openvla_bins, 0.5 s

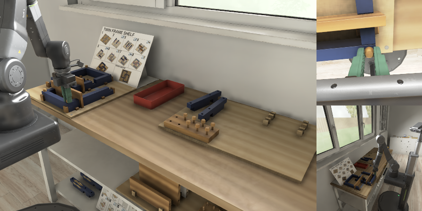R -406 -28 1269, 2 90 43, 77 26 -59, 15. Base. Camera 609, 0 -90 -44

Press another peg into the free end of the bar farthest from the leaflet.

128 124 126 128 128 128 72 128 128 128
